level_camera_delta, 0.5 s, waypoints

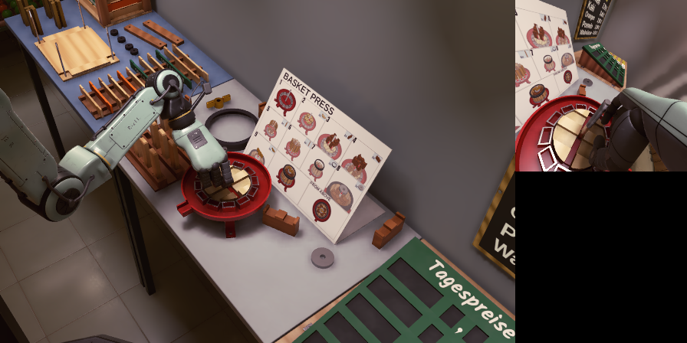R -96 986 933, 10 99 7, 58 -1 -82, 13, tips 22 33 129, 23 80 131, 8 52 89, -13 49 80. Base. Camera 1103, 0 72 70, 100 0 0

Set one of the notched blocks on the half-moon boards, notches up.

R500500500500500500566t500455519i497543518m500500500r500500500 B500500500
